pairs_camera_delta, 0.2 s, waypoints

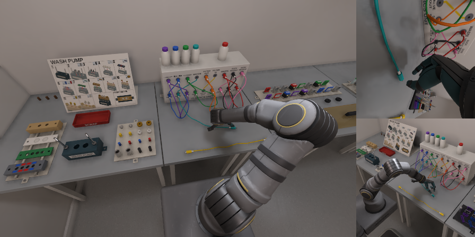R 291 24 787, 64 56 52, 12 -74 66, 11, tips 12 23 104, 13 56 105, 5 37 62. Base. Head -10 51. Camera 675, 0 -63 -78

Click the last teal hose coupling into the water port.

position x=+2 y=+0 z=+11 rotation rx=-1.5 ry=+1.0 rz=-2.7 grip=+1 thumb thumb_x=+0 thumb_y=-1 thumb_z=+0 index index_x=-1 index_y=+0 index_z=+0 middle middle_x=+0 middle_y=-1 middle_z=-1
